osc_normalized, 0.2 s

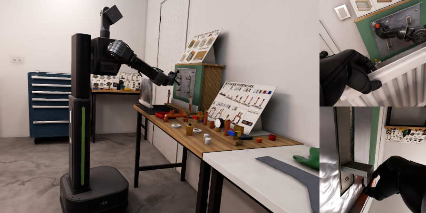R 713 24 1095, 70 11 70, 19 92 -34, 9, tips 14 25 104, 13 54 105, 5 38 53, -9 36 47, -18 35 42. L 475 198 1039, 13 -44 -89, -95 20 -24, 17, tips 13 -24 104, 18 -55 105, 3 -54 105, -11 -53 103, -24 -54 92. Base. Camera -430 -1477 1078, 54 83 -16, 84 -54 7

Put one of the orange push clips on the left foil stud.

[0.016, -0.004, -0.003, 0.000, 0.000, 0.000, 1.00, 0.000, 0.000, 0.000, 0.000, 0.000, 0.000, 0.000, 0.000, 0.000, 0.000, 0.000, 0.000, 0.000, 0.000, 0.000, 0.000, 0.000, 0.000, 0.000, 0.000, 0.000, 0.94, 0.000, 0.000, 0.000, 0.000, 0.000, 0.000, 0.000, 0.000, 0.000, 0.000, 0.000, 0.000, 0.000, 0.000, 0.000, 0.000, 0.000, 0.000]
